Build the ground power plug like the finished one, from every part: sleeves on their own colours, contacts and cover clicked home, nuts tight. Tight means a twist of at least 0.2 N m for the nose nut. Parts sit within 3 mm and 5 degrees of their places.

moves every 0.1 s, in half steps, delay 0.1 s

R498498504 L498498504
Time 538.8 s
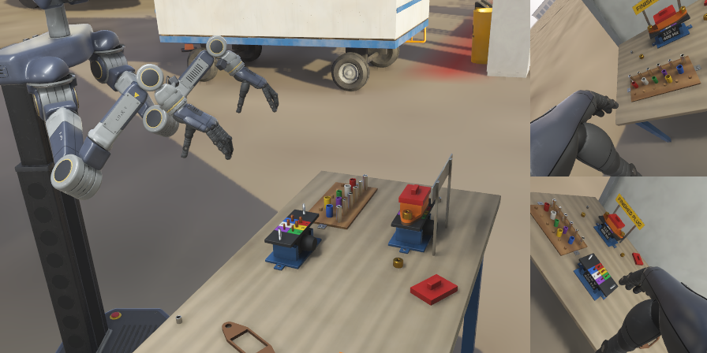C524 R451627587500600500600500491096t515488623i521606624m504606625r487607622l472604602e374627560 L482631690500600500400500509096t515512623i521394624m504394625r487393622l472396602e403633682

L498500504
L500502512500498500500
L501504525501496497500
L501506541502492496500
L500510556503490494500e504522528
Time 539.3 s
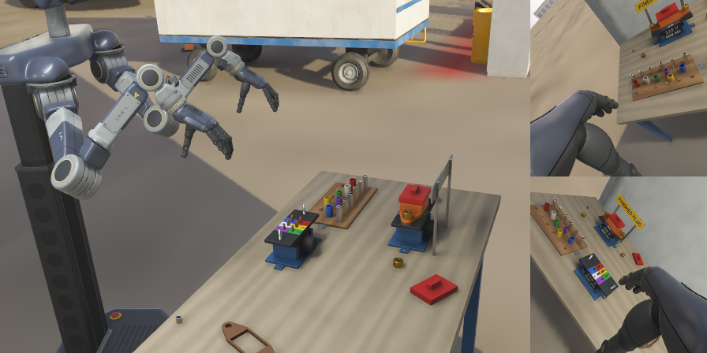C524 R451627587500600500600500491096t515488623i521606624m504606625r487607622l472604602e374627560 L482632692500600501400500507096t515512623i521394624m504394625r487393622l472396602e403634683

L501512569505488493500e506530538
L499514582507486492500e504532542
L493516595507484492500e499536547
L485516606508482491500e496540553
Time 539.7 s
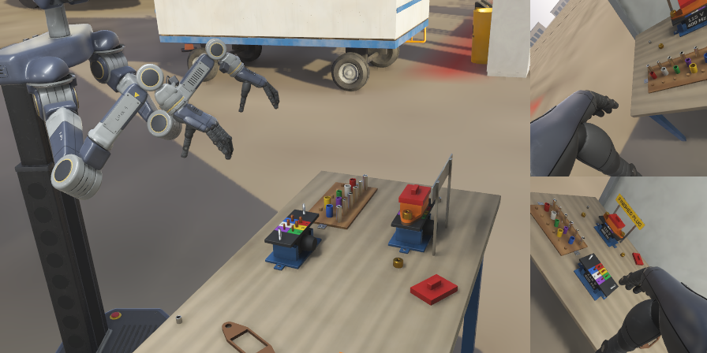C524 R451627587500600500600500491096t515488623i521606624m504606625r487607622l472604602e374627560 L483634707505600505400505498096t515512623i521394624m504394625r487393622l472396602e404640690

L480516616512480488500e491544561
L471514621514480487500e485546566
L463512623514480487500e479546568
R498498501 L456508618514482487500e475542568
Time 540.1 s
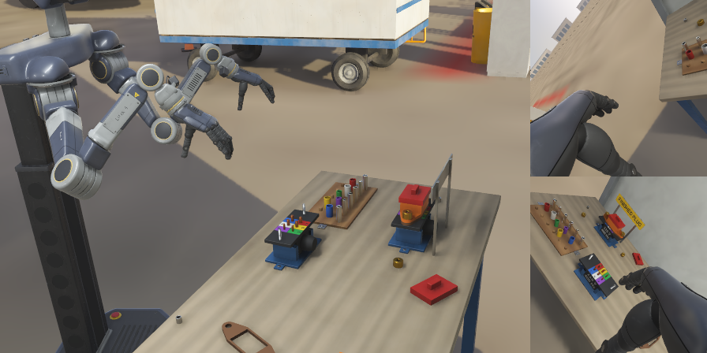C524 R451627587500600500600500491096t515488623i521606624m504606625r487607622l472604602e374627560 L480637728511599513402513486096t515512623i521394624m504394625r487393622l472396602e402650703

L453502606514486487500e472538567
L457494590512490488500e471530565
L466490573510494490500e476522562
L475488556508498491500e479516559
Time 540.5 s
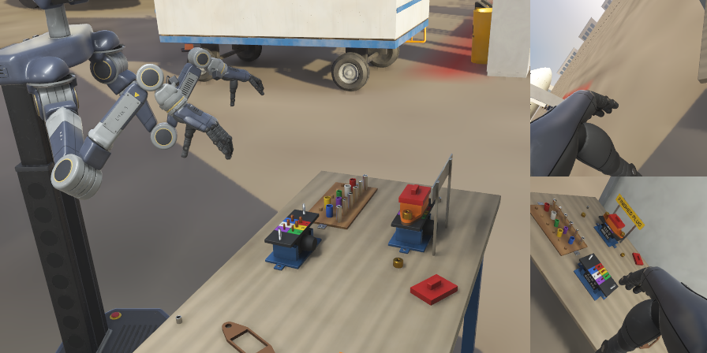C524 R451627587500600500600500491096t515488623i521606624m504606625r487607622l472604602e374627560 L470638755519595525406525476096t515512623i521394624m504394625r487393622l472396602e396658718

L484486544508504493500e485510557
L493482532506508494500e489504557
L496484525504510495500e490502559
L497490523505512497500e486500559
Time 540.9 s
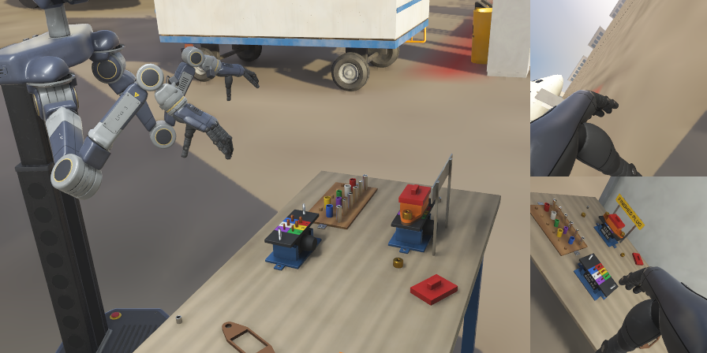C524 R451627587500600500600500491096t515488623i521606624m504606625r487607622l472604602e374627560 L467635766525592531408532479096t515512623i521394624m504394625r487393622l472396602e392661731

L494496522504512500500e481498559
L491502521504512502500e479496559
L486508520502512503500e473496557
L482514517501512506500e468496553
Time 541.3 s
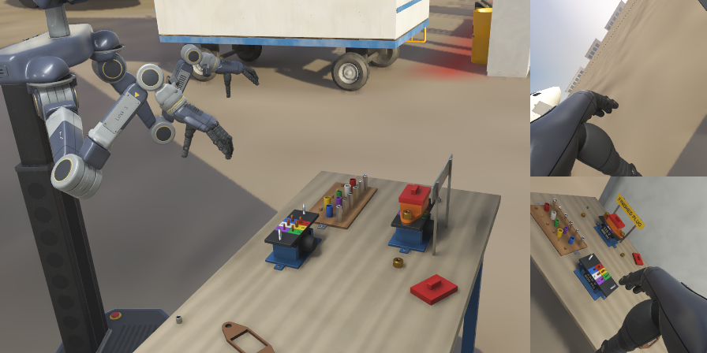C524 R451627587500600500600500491096t515488623i521606624m504606625r487607622l472604602e374627560 L466634770528591531406533489096t515512623i521394624m504394625r487393622l472396602e388661744

L480518517500512507500e465496551
L475524517499512510500e461496548
L471530514495510512500e458496543
L468534512494510513500e455496538
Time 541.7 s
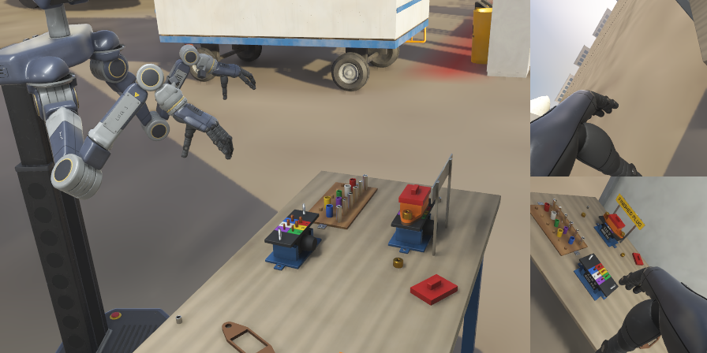C524 R451627587500600500600500491096t515488623i521606624m504606625r487607622l472604602e374627560 L462638774525592529404527498096t515512623i521394624m504394625r487393622l472396602e380660756

L465536511493508511500e452496533
L464536509493508511500e452496528
L462538506491508512500e454496524
L461538504489506513500e455494522
